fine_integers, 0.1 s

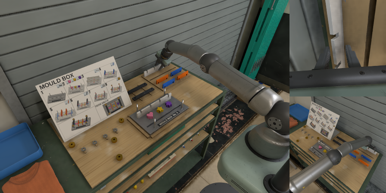R 864 -159 55, 47 0 -88, -88 -1 -47, 34. Camera -15 710 807, 59 -49 -64, -65 -76 0
86362,-15853,5542,-19617,19368,-4865,3415

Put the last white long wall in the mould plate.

86361,-15864,5550,-19615,19370,-4867,15
